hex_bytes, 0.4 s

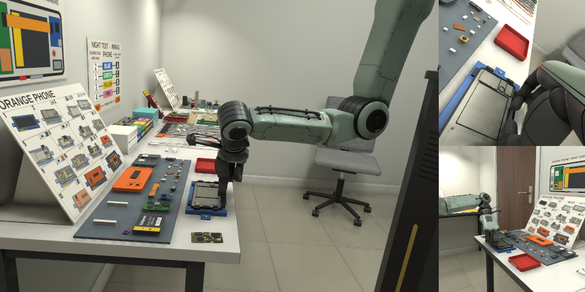R 39 360 798, 0 100 0, 12 0 99, 9, tips 22 36 128, 24 75 131, 8 54 76, -14 51 67. Base. Camera 376, 2 27 96, 100 -8 0

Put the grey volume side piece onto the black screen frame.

80C8057C9800800800F678028167F97FE7FD7F88007F38A88007D588D800800800
